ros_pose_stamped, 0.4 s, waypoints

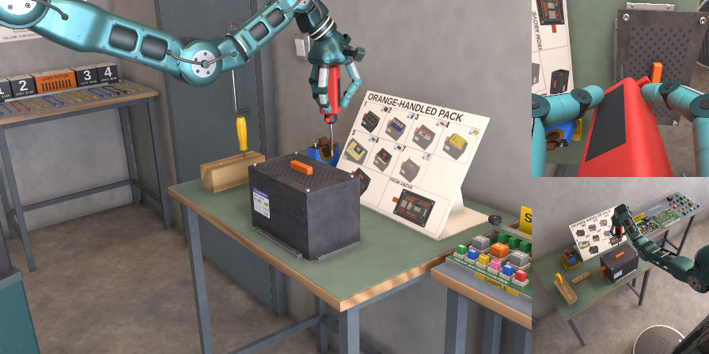R 648 -254 319, 2 1 -100, -67 74 -1, 42, tips 0 -26 151, 25 15 151, -28 16 152. Base. Camera -454 -916 630, 74 58 -35, 60 -80 -7
pose: {position: {x: 0.6476, y: -0.2544, z: 0.3188}, orientation: {x: -0.358, y: 0.934, z: 0.001, w: 0.011}}
gripper: {position: 0.0417}
thumb: {thumb_x: 0.0000, thumb_y: -0.0262, thumb_z: 0.1506}
index: {index_x: 0.0254, index_y: 0.0147, index_z: 0.1509}
middle: {middle_x: -0.0276, middle_y: 0.0160, middle_z: 0.1516}
base: {forward: 0.0000, left: 0.0000, turn_left: 0.000}

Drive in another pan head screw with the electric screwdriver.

pose: {position: {x: 0.6788, y: -0.1651, z: 0.3202}, orientation: {x: -0.358, y: 0.934, z: 0.002, w: 0.010}}
gripper: {position: 0.0266}
thumb: {thumb_x: 0.0000, thumb_y: 0.0025, thumb_z: 0.1350}
index: {index_x: -0.0115, index_y: -0.0063, index_z: 0.1259}
middle: {middle_x: 0.0110, middle_y: -0.0064, middle_z: 0.1266}
base: {forward: 0.0001, left: 0.0000, turn_left: 0.000}
